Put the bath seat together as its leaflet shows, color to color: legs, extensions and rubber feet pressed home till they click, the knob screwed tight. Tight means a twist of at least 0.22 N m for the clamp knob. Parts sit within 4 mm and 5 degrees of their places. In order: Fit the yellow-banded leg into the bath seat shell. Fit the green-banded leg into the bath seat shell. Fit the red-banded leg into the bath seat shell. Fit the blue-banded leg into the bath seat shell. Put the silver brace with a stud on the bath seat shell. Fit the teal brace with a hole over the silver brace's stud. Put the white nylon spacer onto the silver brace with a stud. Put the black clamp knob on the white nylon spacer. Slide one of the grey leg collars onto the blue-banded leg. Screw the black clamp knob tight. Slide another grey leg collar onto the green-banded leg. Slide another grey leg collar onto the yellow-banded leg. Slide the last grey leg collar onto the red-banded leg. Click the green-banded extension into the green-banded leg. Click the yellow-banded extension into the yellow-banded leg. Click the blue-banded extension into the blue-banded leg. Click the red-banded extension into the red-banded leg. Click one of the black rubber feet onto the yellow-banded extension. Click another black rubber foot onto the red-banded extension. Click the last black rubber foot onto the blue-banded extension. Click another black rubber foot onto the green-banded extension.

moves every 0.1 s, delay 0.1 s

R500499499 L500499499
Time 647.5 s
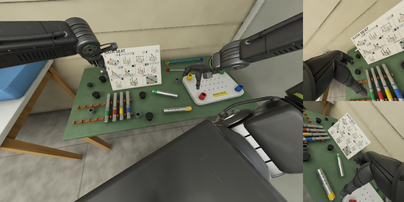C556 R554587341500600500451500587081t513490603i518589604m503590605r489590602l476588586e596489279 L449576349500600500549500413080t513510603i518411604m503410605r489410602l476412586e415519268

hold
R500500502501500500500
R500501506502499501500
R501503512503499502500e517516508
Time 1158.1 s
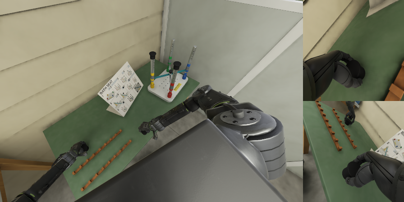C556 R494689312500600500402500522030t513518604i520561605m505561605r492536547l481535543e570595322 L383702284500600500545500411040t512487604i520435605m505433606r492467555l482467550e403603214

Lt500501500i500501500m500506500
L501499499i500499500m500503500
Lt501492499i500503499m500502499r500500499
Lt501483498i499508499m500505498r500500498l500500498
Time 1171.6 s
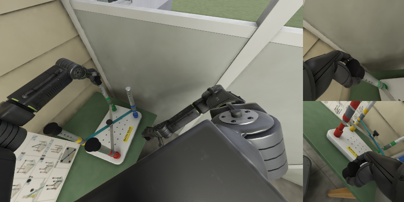C556 R501679299500600500402500522028t513519604i519560605m505560605r492536547l481535543e580592319 L422610364502600504513504401032t511483603i521438605m504439605r491464547l482465542e406563266

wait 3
Lt504471490i497516496m501514495
Lt501490498i499505499m500505499
Lt500501500i500499500m500499500
Lt500501500i500499500
Lt500501500i500498500m500498500
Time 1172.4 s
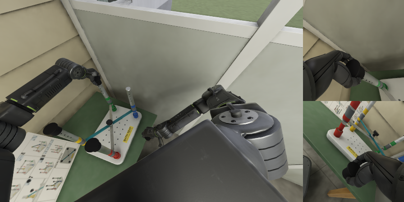C556 R501679299500600500402500522028t513519604i519560605m505560605r492536547l481535543e580592319 L422610364502600504513504401036t511485604i522436605m503437605r491464547l482465542e406563265

Lt500501500i500498500m500498500
Lt500506500i500495500m500494500r500501501l500501501
Lt501512500i499489500m501489500r501502503
Lt501515500i499485500m501485500r500501505l501502504
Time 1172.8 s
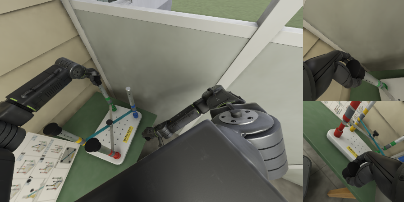C556 R501679299500600500402500522028t513519604i519560605m505560605r492536547l481535543e580592319 L422609364502600504513503401043t511489604i522432605m503433605r491465547l481465543e406563266

Li499490500m501490500
Lt501505501i499496500m501495500r500500502l501501505
Lr500499503
R500498500 L500498498l500500503
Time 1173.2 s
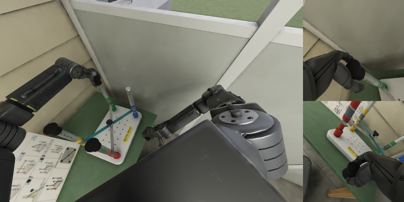C556 R501679299500600500402500522028t513519604i519560605m505560605r492536547l481535543e580592319 L422609364503600504513503401068t512502604i520420605m505421605r492466552l482467548e406563266

R498490503502503500500 L500491498r500500502
R495478508504505499500 L500482498r500500501
R490462514505508499500 L500473498
R487449519505509498500 L500467498r500501501
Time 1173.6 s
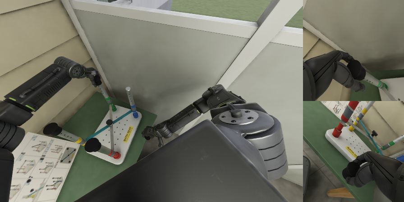C556 R500674301501600503403500526028t513519604i519559605m505560605r492536547l481535543e581590320 L422605364502600504513503401068t512501605i520420605m505421605r492465554l482467550e406561266

R485440524505509499500e498475517 L500468499
R484436526505509499500e496472519 L500471499
R483435527504508499500 L500481499
R483435527503507499500
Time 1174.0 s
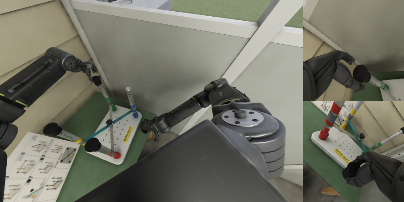C556 R496657308502600507406499534028t513519604i519559605m505560605r492536547l481536543e580582325 L422597364502600504513503401068t512501605i520420605m505421605r492466555l482467550e405557266

R483435528502507499500
R483435528502506499500
R482435529501506499500e490466517
R482435529500505499500e489465516
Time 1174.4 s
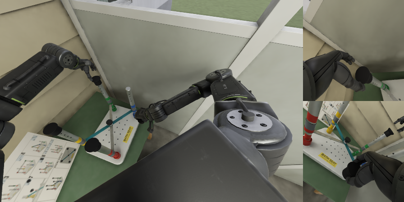C556 R490638317504600509409499541028t513519604i519559605m505560605r492536547l481536543e578573330 L422596364502600504513503401068t512501605i520420605m505421605r492466555l482467550e405557266

R482435530500504500500e489464514
R482435530499503500500e490464512
R481436531499502501500e491463511
R480437533498502501500e488467509 L501499498
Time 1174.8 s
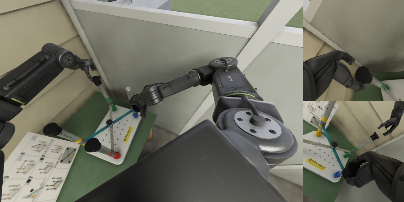C556 R485618327504600508411500545028t513519604i519560605m505560605r492536547l481536543e576562334 L422596364503600504513503401068t512501605i520420605m505421605r492466555l482467550e405557266

R479438535498501502500e489467508
R478442537497499502500e488472506 Le501496502
R477456540496497503500
R477474540495495503500
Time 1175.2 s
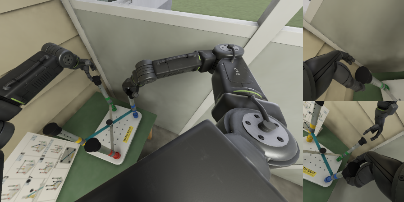C556 R478599338503600506411500546028t513519604i519560605m505560605r492536547l481536543e572552336 L422595364503600504513503401068t512501605i520420605m505421605r492466555l482467550e405556266

R482497531496495503500
R489513519497496503500
R495516508
hold
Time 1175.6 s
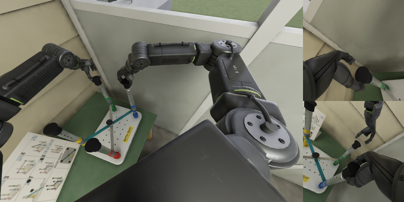C556 R473598347500600501409500541028t513519604i519560605m505560605r492536547l481536543e570554337 L422596364503600504513503401068t512501605i520420605m505421605r492466555l482467550e405556266

R500505500
hold
hold
hold
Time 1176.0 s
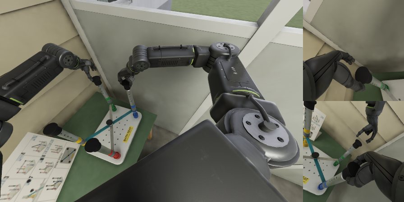C556 R472600348499600501409499541028t513519604i519560605m505560605r492536547l481536543e570555337 L422596364502600504513503401068t512501605i520420605m505421605r492466555l482467550e405556266

R501502498502499501500
R501504498503498502500
R501507498
R501509498
